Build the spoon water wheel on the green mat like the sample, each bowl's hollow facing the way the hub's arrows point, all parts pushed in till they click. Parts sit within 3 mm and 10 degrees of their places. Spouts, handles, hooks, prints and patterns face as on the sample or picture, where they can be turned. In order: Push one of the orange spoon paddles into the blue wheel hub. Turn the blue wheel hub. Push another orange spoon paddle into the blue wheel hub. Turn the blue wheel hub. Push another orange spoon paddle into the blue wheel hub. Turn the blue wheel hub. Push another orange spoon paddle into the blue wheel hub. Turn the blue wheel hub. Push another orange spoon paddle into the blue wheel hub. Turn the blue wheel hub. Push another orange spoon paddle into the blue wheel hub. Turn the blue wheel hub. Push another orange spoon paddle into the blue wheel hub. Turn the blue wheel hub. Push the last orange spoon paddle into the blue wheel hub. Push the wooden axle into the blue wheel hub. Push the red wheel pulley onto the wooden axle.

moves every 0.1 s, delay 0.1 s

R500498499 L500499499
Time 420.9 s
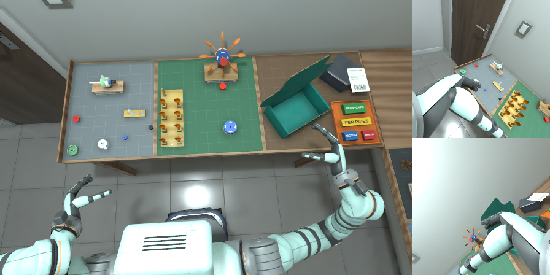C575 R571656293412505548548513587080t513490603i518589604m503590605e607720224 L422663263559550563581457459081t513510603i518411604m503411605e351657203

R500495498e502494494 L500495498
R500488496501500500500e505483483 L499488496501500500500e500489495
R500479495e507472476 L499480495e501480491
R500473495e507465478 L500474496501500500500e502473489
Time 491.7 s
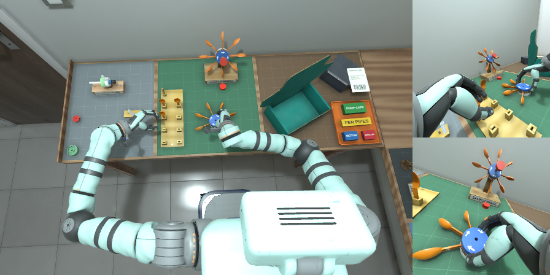C575 R509732336463592513533501594054t510506604i519574605m503573606e590706295 L448715328572570499479519404021t513478605i518444605m503444605e404683235

R502492501500477500500i499503500 L490504526486485491500
R502495502500474500500t503498500e525482510 L499506519490489494500
R501497501500473501500m500501500e522483508 L507507510494494497500
R501498501500474501500 L507504503
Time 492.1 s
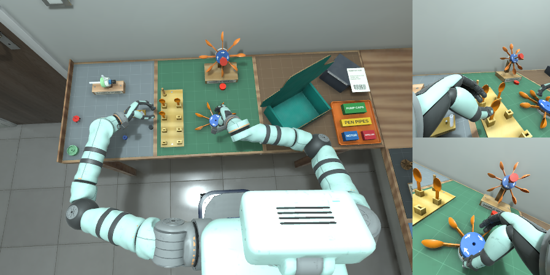C575 R509729336462592500502500600066t511500604i518579605m503578605e599699299 L444718340581558502503500400021t513478605i518444605m503444605e405683243

R501498501500476501500 L503501499500499500500
R501498501500481501500 L501498499
R501498500500487500500 L501498499
R501498500500493500500
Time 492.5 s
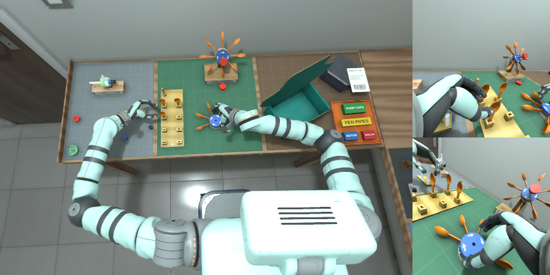C575 R509729337463592487467500594066t513500604i518579605m503579605e606694301 L445719341582557503505498400021t513478605i518444605m503444605e406683244

hold
hold
hold
R502504499500499500500 L507502499
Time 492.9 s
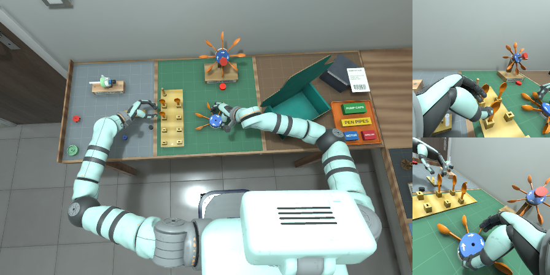C575 R509729337464592485461500592066t513500604i518579605m503579605e606693302 L445719341582557503505498400021t513478605i518444605m503444605e406683244

R503509499500497500500t500504500i500498500m500497500 L513506499501500501500t500497500i500502500m500503500
R502510499500497500500t500507500i500496500m500495500 L515508499t500495500i500504500m500505500
R502509499i500496500m500495500 L514507499t500495500
R501505499t500506500i500496500m500495500 L508503499t500495500i500504500m500505500
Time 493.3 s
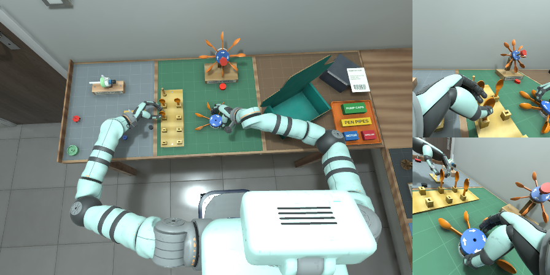C575 R510733337465592483458500591059t513504604i518576605m503576605e607695301 L450723341582558503505499400015t513475605i518446605m503447605e406685244

Rt500506500i500496500m500495500 Lt500495500i500504500m500505500
Rt500501500i500495500m500495500 Lt500495500i500504500m500505500
Ri500495500m500495500 L501498499t500495500i500504500m500505500
Ri500501500m500498500 Lt500495500i500504500m500505500
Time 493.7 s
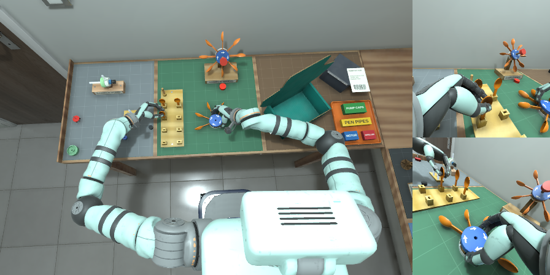C575 R510734337465592483458500591051t513507604i518573605m503571605e607696300 L451723341582558503505499400005t513469605i518451605m503453605e407686245

Rt500506500i500499500m501500500 Lt500495500i500504500m500505500
Rt501511500i500496500m500499500 Lt499498500i500505500m500501500
Rt501514500i500493500m500498500 L501497499t499500499
Rt500512499m500497499 L501490499t500494498i500502499m500503498
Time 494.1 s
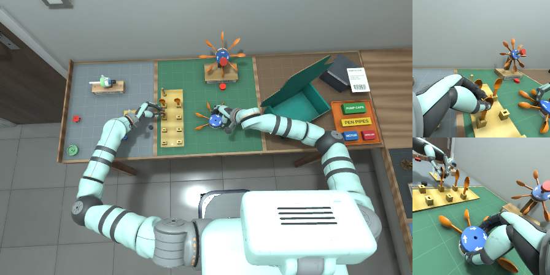C575 R510734337465592483458500591050t513509604i518573605m503570605e607696300 L451723341582558503505499400000t513467605i518454606m503455606e407686245

Ri499492500m500495499 L502482499501501500500t501489496i499504497m500505497
L504479497504504502500t502487496i499504498
L507480495508508506500t501489496
L512487492513513509500t501491497i500506498
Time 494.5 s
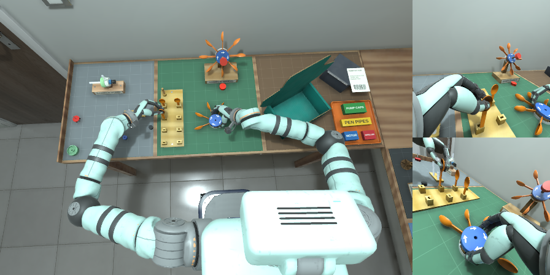C575 R510734337465592483458500591049t513509604i518572605m503570605e607696300 L452717341580560503501503400000t513464604i517454605m503456605e406683244

L515496490516517511500i500507497m501505498e504511503
L515501490517518512500e505512503
L515501490518519512500e505513503
L516500490518519512500
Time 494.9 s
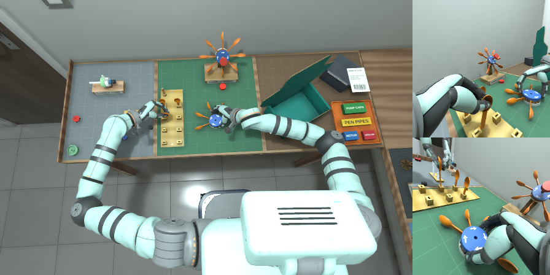C575 R510734337465592483458500591049t513509604i518572605m503570605e607696300 L458716337569573500473525407000t513465604i518454605m503456606e407686244

L516501489517518512500
L515501489517518512500
L516501489517519512500
L516500489517518512500
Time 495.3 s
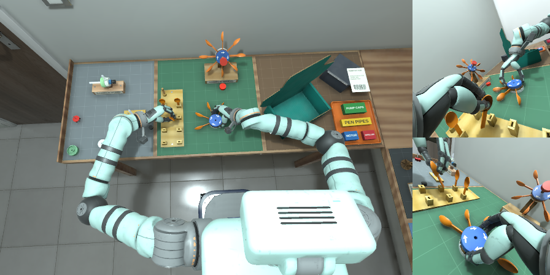C575 R510734337465592483458500591049t513509604i518572605m503570605e607696301 L464718333554584504443540428000t513465604i518454605m504456606e408691245

L516501489518518512500
L516502489518518512500
L516502488517518512500
L518503487517519512500
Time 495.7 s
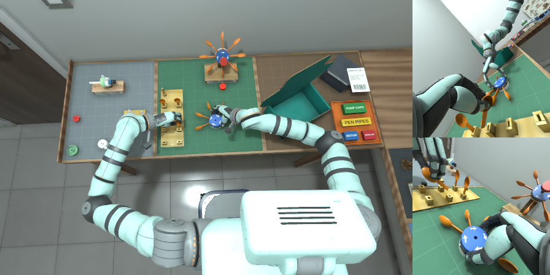C575 R510734337465592483458500591049t513509604i518572605m503570605e607696301 L471719328539591515419542460000t513465604i518454605m504456606e410694246

L520504485517519512500
L523506483517518512500
L526509481517518512500
L528511479517518512500
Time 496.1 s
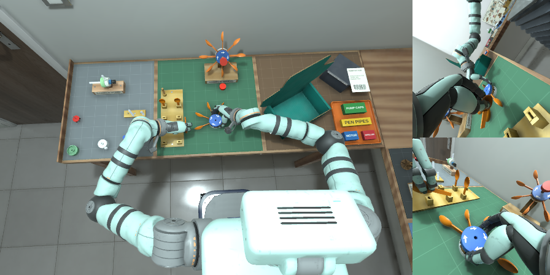C575 R510734337465592483458500591049t513509604i518572605m503570605e607696301 L479722322528591530405531495000t513465604i518454605m504456606e412697246

L530512477517518512500
L531512476517518511500
L530513478516517511500t501490496i499508497
L525515484512513509500
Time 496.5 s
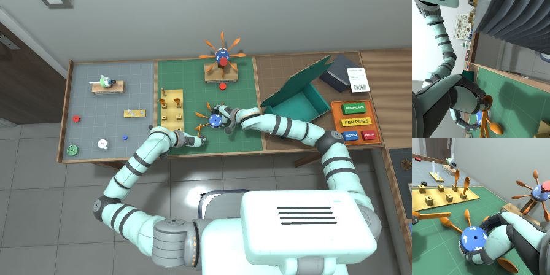C575 R510734337465592483458500591049t513509604i518572605m503570605e607696301 L492728313522585547404510528000t513465604i518454605m504456606e415702246

L519516491508509506500
L511515498504505503500
L506512502502502501500
L503506502
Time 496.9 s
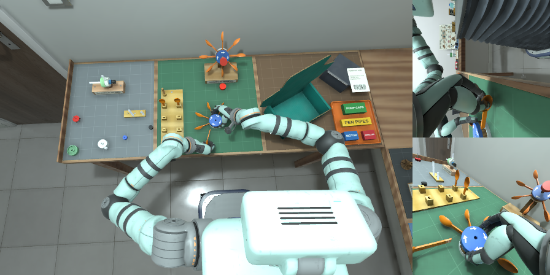C575 R510734337465592483458500591049t513509604i518572605m503570605e606696301 L499736311522582554408499539000t513465604i517454605m504456606e420708247

hold
hold
L499498500499504500500
L498498501500508500500
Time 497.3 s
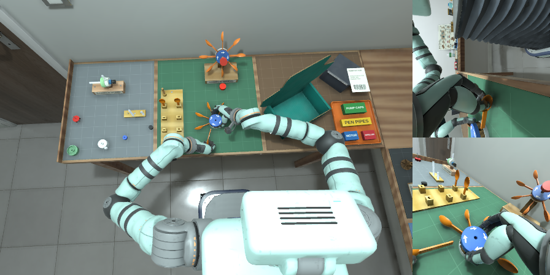C575 R510734337465592483458500591049t513509604i518572605m503570605e607696301 L500737311522581554409499541000t513465604i517454605m504456606e420709247

L499498502500508499500
L500498502500507499500
L501498504500505500500
L503498506
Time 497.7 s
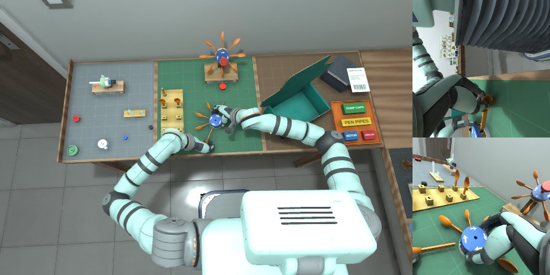C575 R510734337465592483458500591049t513509604i518572605m503570605e607696301 L499737313529581550414499551000t513465604i517454605m504456606e420707250

L504499505
L503499504
hold
hold
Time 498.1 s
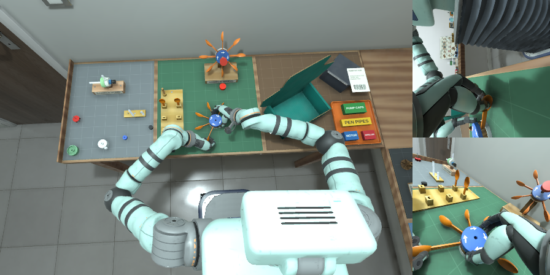C575 R510734337465592483458500591049t513509604i518572605m503570605e607696301 L500737315529581550414499552000t513465604i517454605m504456606e421707253

hold
Rt501521497i500486499m500493499 L502498502t502482492i499513494m500507496
Rt502533492i500478497m500488498 L503498505t504471484i499521489m501511494
Rt503538488i500474495m501487497 L504499506t504467480i499523486m501513492
Rt503538488i499473495m501486497 L504499506i499524486
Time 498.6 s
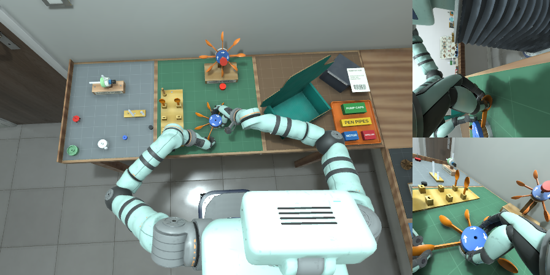C575 R510734337465592483458500591048t513510604i518572606m503570605e607696301 L501737316529581550414499552000t513464604i516454605m502457605e422707254

R500499497 L503498504m503512493
R500499496 L502498503t504471484i498522488m502512494
R499500495 L502498504t503471482i498523487m501512493
R498501494 L503498506t503470481i497524486
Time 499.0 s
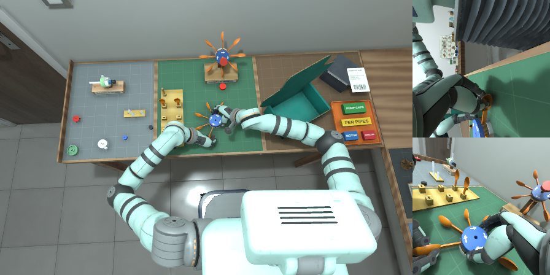C575 R510734337465592484458500591047t511512604i519572606m503570605e607696301 L502737318530582550414499552000t514462604i518454605m502457605e423708256

R498501493 L503499506i497525485m502512493
R498502493t507535488i499471494m501482496 L503499507t501472483
hold
Lt501470481i497524487
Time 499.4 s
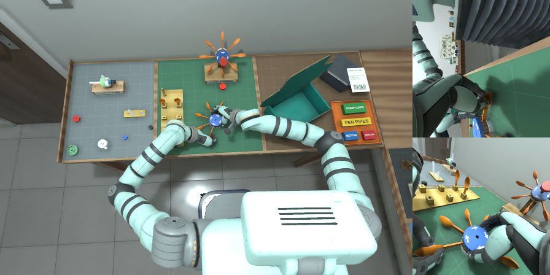C575 R510734336465592484458500591047t509514604i518574605m503573605e606696300 L502737319530582550415499552000t517461603i519453606m504457605e424708257

Rt506535489i499471495m501482497
hold
R498501494499499501500t506532490i499473496m502483497 Lt500477487i497519491m500510495
R500500498t506525494i500477498m502486498 L501499501t500492496i499507497m500503498
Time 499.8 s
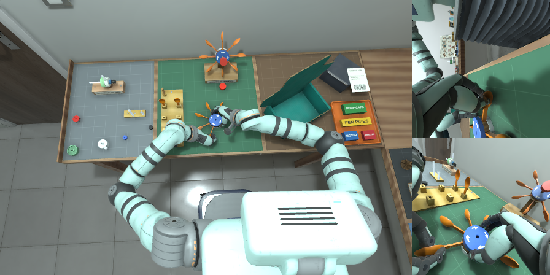C575 R509734336465592484458500591047t509515604i518575605m502573605e606696300 L502737320530582550415499552000t518460603i519452606m505457605e424708258

R501498501t506520496i500480498m502487498 L500499499t499501500i499500500m499500500
R501498501t504517497i499483499m501489498 Lt499501500i499499500m499499500
Rt503516498i498485499m501491499 L500499499t499502500i499499500m500499500
Rt502515497i498488499m501493499 Lt499502500i500498500m500498500
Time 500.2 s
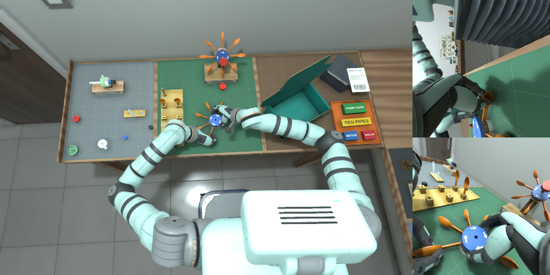C575 R510734337465592483458500591048t511512604i519573605m503571605e607696301 L502737320529581550414499552000t518462603i519450606m505455606e424708257

Rt502514498i499489499m501494499 Lt498507500i499495499m500493499
Ri499491499 Lt496515501i499491499m500489499
Rt501513499i500491500m500495500 L501497498t495515501i499494499m499490499
Ri500492500 L498489493t496510501i499498500
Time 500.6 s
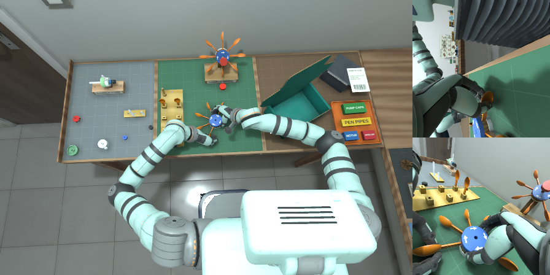C575 R510734337464592483458500591048t511510604i518573605m503571605e607696300 L502737320529581550414499552013t516471604i518444605m505447605e424708257

Rt500513499m500496500 L492480490499499499500t498504500m499498500
L482472498493493496500
L473467509487487492500
Rt500512499 L468465517483483490500m499500500
